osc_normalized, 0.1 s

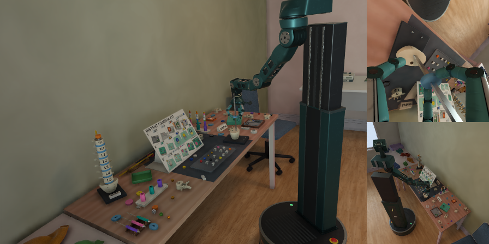R 198 -438 173, 35 37 -86, 65 57 51, 60, tips 0 -60 151, 22 13 135, -25 14 136. Base. Camera 1045 1223 841, -25 -91 -33, -94 31 -12

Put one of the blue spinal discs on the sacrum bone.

[0.002, -0.001, -0.003, 0.000, 0.000, 0.000, 0.40, 0.000, 0.000, 0.000, 0.000, 0.000, 0.000, 0.000, 0.000, 0.000, 0.000, 0.000, 0.000]
